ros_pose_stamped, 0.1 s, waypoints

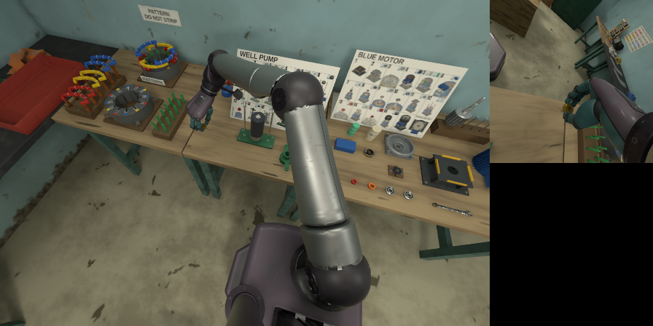R 442 471 163, 6 13 -99, -92 38 0, 16, tips 15 30 124, 23 61 126, 6 62 126, -10 42 57, -22 41 52. Base. Head 17 61. Camera 5 175 776, 46 14 -88, 29 -96 0
pose: {position: {x: 0.4416, y: 0.4713, z: 0.1628}, orientation: {x: -0.555, y: 0.829, z: 0.040, w: 0.060}}
gripper: {position: 0.0163}
thumb: {thumb_x: 0.0150, thumb_y: 0.0303, thumb_z: 0.1243}
index: {index_x: 0.0234, index_y: 0.0609, index_z: 0.1255}
middle: {middle_x: 0.0061, middle_y: 0.0623, middle_z: 0.1255}
ring: {ring_x: -0.0102, ring_y: 0.0415, ring_z: 0.0565}
little: {little_x: -0.0216, little_y: 0.0412, little_z: 0.0515}
base: {forward: 0.0000, left: 0.0000, turn_left: 0.000}
head: {pan: 0.291, tilt: 1.066}

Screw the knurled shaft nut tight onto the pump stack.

pose: {position: {x: 0.4789, y: 0.4043, z: 0.2067}, orientation: {x: -0.522, y: 0.850, z: 0.039, w: 0.057}}
gripper: {position: 0.0009}
thumb: {thumb_x: 0.0156, thumb_y: 0.0422, thumb_z: 0.1211}
index: {index_x: 0.0232, index_y: 0.0551, index_z: 0.1241}
middle: {middle_x: 0.0058, middle_y: 0.0554, middle_z: 0.1232}
ring: {ring_x: -0.0102, ring_y: 0.0435, ring_z: 0.0555}
little: {little_x: -0.0213, little_y: 0.0414, little_z: 0.0514}
base: {forward: 0.0005, left: -0.0001, turn_left: 0.000}
